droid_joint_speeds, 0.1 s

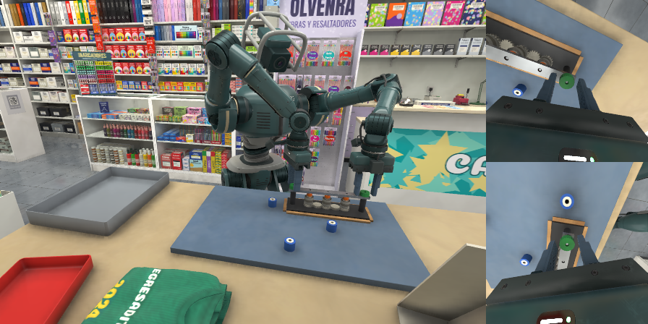R joints 136 9 -141 109 -46 48 160, 401 -71 102, 0 -1 -100, -99 16 0, 40. L joints 112 22 -120 84 -67 73 -151, 516 113 100, 0 0 -100, 39 92 0, 40. Torso joints 365. Base. Camera 1043 -482 454, -88 32 -35, 34 94 1

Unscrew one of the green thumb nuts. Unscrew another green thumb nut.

[0.00, -0.01, 0.00, 0.00, 0.01, -0.01, 0.02, 1.00, 0.01, 0.00, 0.00, 0.00, 0.01, 0.02, 0.02, 1.00, 0.000, 0.000, 0.000, 0.00]
